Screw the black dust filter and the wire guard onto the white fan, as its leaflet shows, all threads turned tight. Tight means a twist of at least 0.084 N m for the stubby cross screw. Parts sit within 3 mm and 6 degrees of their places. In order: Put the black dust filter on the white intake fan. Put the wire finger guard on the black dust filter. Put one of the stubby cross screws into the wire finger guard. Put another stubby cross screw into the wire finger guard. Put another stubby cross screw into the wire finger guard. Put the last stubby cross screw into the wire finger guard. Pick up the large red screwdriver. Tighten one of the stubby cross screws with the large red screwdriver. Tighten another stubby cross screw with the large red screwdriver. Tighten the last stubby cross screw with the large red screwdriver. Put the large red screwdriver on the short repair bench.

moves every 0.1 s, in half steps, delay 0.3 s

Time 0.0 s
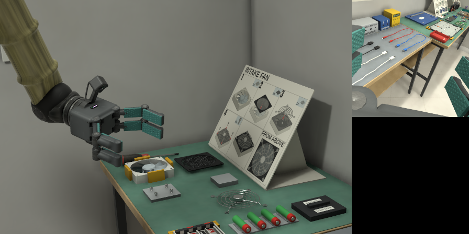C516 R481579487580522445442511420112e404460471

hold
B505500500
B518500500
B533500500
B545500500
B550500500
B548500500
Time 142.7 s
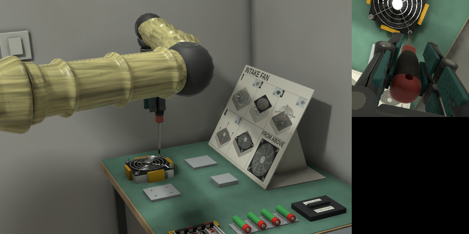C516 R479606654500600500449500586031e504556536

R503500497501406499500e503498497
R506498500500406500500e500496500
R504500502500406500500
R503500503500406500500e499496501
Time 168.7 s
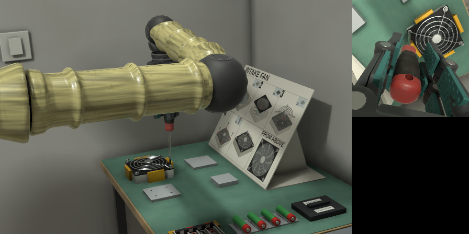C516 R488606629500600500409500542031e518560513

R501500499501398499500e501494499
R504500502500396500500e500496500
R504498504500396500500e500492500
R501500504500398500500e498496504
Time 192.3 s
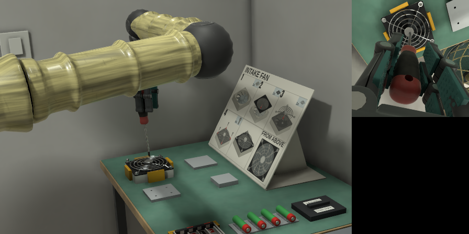C516 R473602638500600500477500403031e512545524

R459500523500392500500e480502528
R460498522500396500500e480502528
R463498519501402501500e481502527
R468502515501416501500e484504522
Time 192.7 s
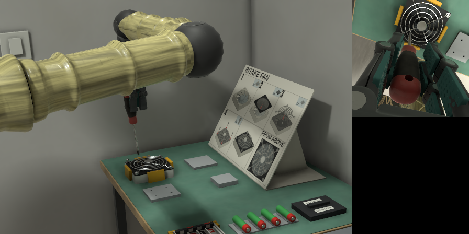C516 R464602643500600500553500415031e508545530

R473506508501438499500e489506515
R480512502501462499500e495508507
R490508501500480500500e497510505
Re500508500
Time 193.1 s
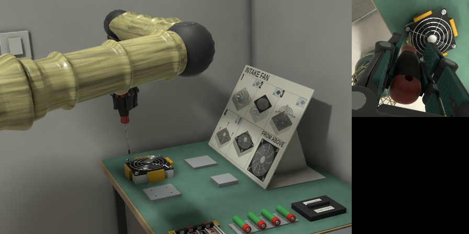C516 R457602647500600500595500467031e504546536

hold
hold
R503502500500516500500
R504506502500536500500
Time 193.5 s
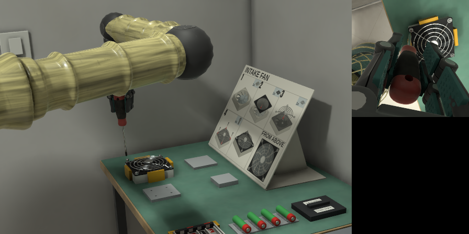C516 R455604647500600500598500480031e503548537

R503506500500558500500e500500500
R502502499500576500500e500502500
R503500497500584500500e502504499
R504498499498584501500
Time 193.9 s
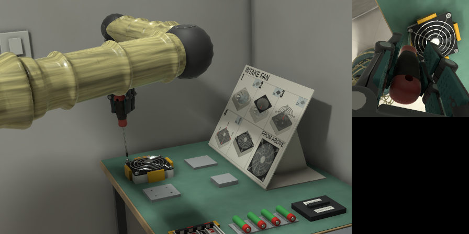C516 R456605647500600500593500463031e503547537

R502500499498584501500e500494500
R500500497500578500500e502502499
R500502497500556500500
R500504497500532500500
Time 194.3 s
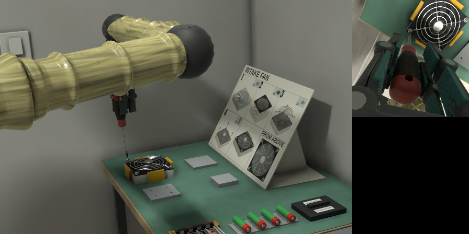C516 R457605647500600500553500415031e504547537

R500510500500514500500
R500512500500510500500
R500508497500542500500e501508499
R500502494500578500500e501504499
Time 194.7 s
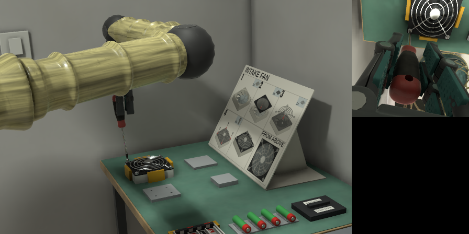C516 R457605646500600500521500402031e504547536

R499502496500596500500e502504499
R499502499497600500500
R499502499497600500500e499492501
R495502497499602499500e499500501
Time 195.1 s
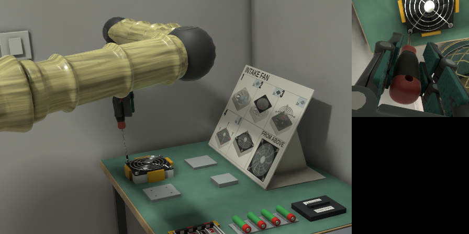C516 R457607646500600501480501402031e504548535

R498502494500602500500e501502499
R497502497498600501500e500498500
R497502497499600501500e500496500
R494502500497600500500e497496503
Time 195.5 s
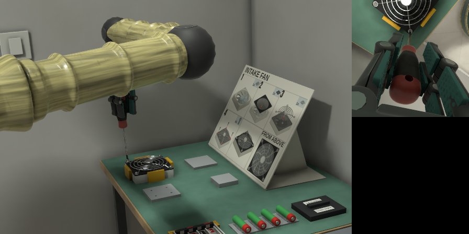C516 R456607645500600501419501442031e504547535

R496502501497600500500e497498503
R497502500499600501500e497500505
R497502500498600501500e498498501
R494502500500600500500e499496501
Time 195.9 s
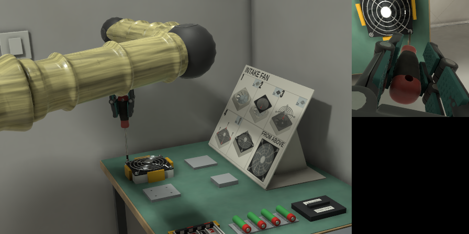C516 R456607645500600501401500514031e505547535

R496502504497598500500e496494504
R497502503499600501500e495494507
R497502503499602501500e499498501
R496502501500604500500e499498501
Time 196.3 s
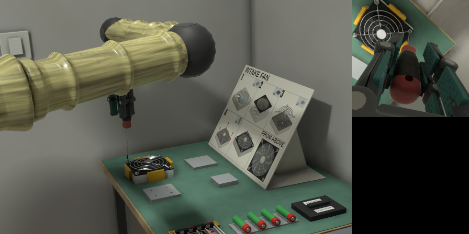C516 R455607645500600501437499578031e504546535

R500502503498604501500e498500501
R500502503499586501500
R500502503499546501500
hold
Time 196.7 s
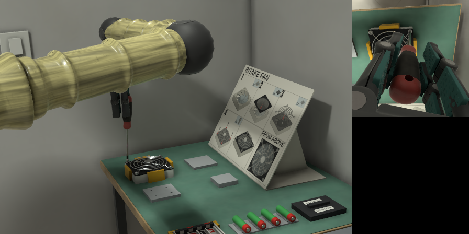C516 R454607646500600501498499600031e504545536

hold
R499494499500482500500e501506499
R500488497500462500500
R500490497500434500500e501502499
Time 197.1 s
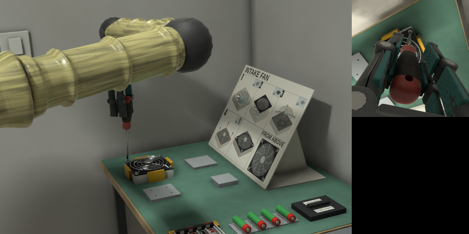C516 R454607646500600500538500593031e503544537

R500494497500412500500e501504499
R502500496500400500500e503508497
R503498497500398500500e501502499
R503498497500400500500e501506499
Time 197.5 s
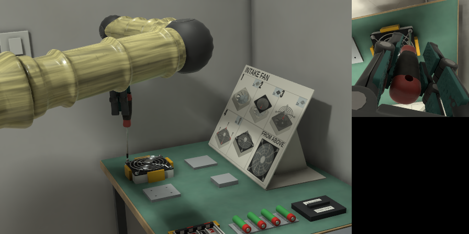C516 R454605646500600500503500600031e503544537

R502498499500398500500
R501498499500400500500e503502495
R500500497501398499500e501504499
R503500497501398499500e503508497
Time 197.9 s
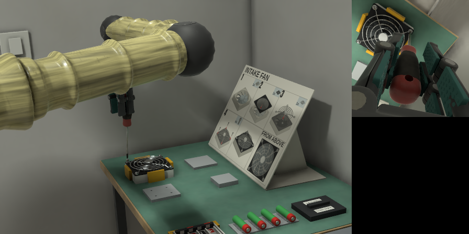C516 R455605645500600500433500575031e504546536

R504498502500398500500e500502500
R504500502500400500500e500500500
R501502499501398499500e501504499
R501496501501400499500e500502500
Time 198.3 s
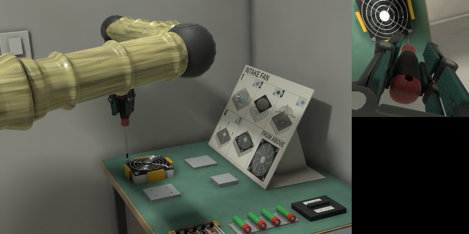C516 R456605645500600500400500508031e505546535

R501500501500400500500e497506505
R503500503500398500500e497504505
R500500503501400499500e498502504
R500500503501398499500e497500505
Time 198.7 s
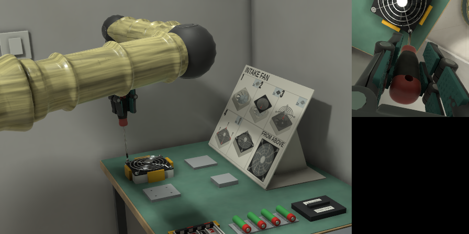C516 R456605645500600500422500437031e505547535

R500498506500398500500e499504501
R500500503500398500500e497506505
R499498501501398499500e500496500
R497502500501400499500e500502500
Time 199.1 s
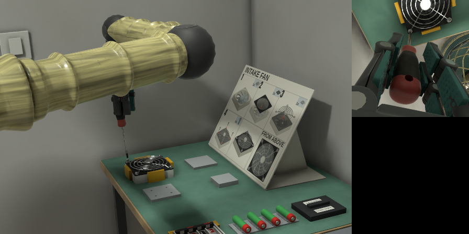C516 R457605646500600500477500403031e504547536

R498494504500398500500e499504501
R497500503500398500500
R497500503500400500500e499498501
R499500501500426500500
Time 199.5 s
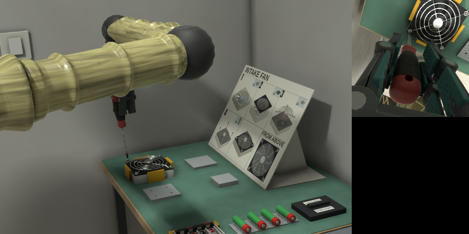C516 R456605647500600501558500419031e504548536

R497502500500460500500e500510500
R498506501500484500500
R500512500500498500500
R501508499500534500500
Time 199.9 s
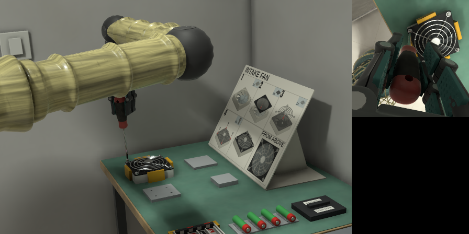C516 R456606647500600500595500468031e503548537

R503504497500574500500e501500499
R503504497500596500500e501502499
R501502499499602499500e500504500
R503502500497602500500
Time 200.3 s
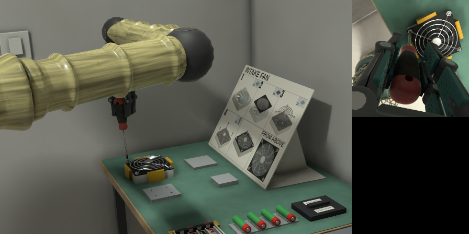C516 R456607647500600501589501455031e503549537

R503502497498602501500e502500499
R502502496500602500500e505504493
R500502494500602500500e501498499
R497502497499602498500e502498496
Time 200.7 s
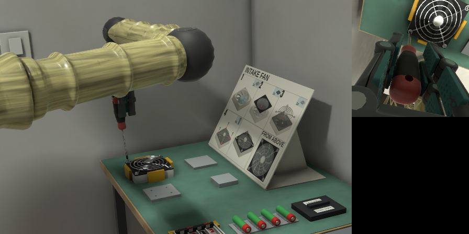C516 R456607647500600500543500410031e504549537

R497502497499600499500e500500500
R497502497499602498500e500498500
R498502494500602500500
R496502495500602500500e500496500
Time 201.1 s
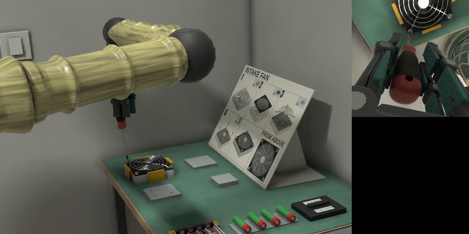C516 R456607646500600501460500408031e504549536

R499502498498602501500e500504500
R496502501497602500500e497500503
R497502500499602501500e497496505
R495502497500602500500e500498500
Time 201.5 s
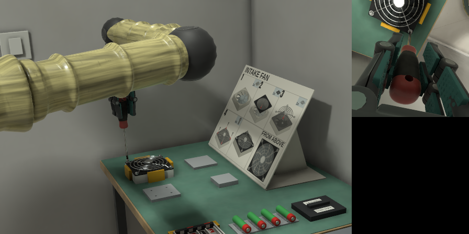C516 R456607645500600501408501462031e505548535

R497502500498602501500e498498501
R496502501499600501500e495498507
R495502504497602500500e494498508
R496502504497602500500e494496508
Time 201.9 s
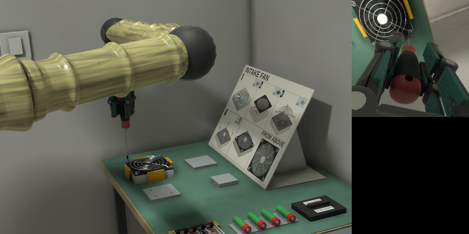C516 R455607645500600501407500536031e505548535

R498502504498602501500e498502501
R497502503500602500500e498498501
R499502501500602500500e499496501
R499500501500602500500e500502500
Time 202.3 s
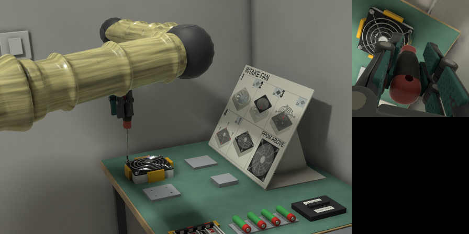C516 R455607646500600500458500591031e504547536

R501500504499576501500
R501500501499534501500
hold
hold
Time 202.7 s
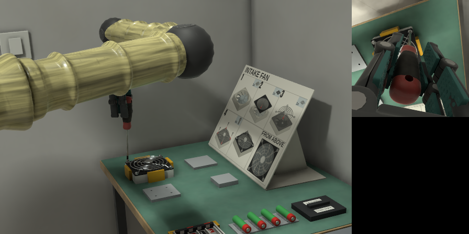C516 R455607646500600500530500595031e504547536

R500500500500496500500
R500494500500484500500
R499490499500464500500e500498500
R500490497500436500500e500498500
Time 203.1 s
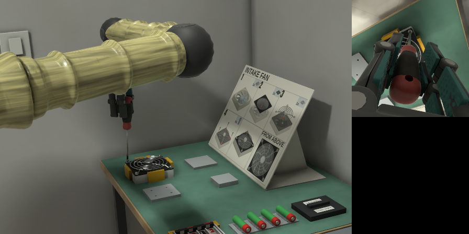C516 R455607646500600500537500593031e504547537

R500496497500412500500e500500500
R500496494501400499500e503504497
R499498496501398499500e503506497
R501500499500398500500e500500500
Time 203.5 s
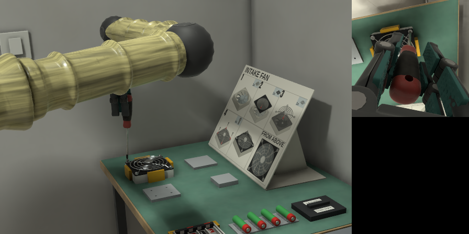C516 R455606646500600500503500600031e504546536

R500502500499398499500e499500501
R504500499500400500500e501506499
R504496499500400500500e501506499
R502500496501398499500
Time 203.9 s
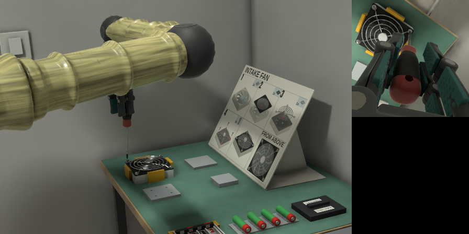C516 R455606645500600500433500574031e504547536

R502500499502398499500e502502499
R503498500500398500500e500502500
R503500500500400500500e500502500
R501500501501400499500e500502500
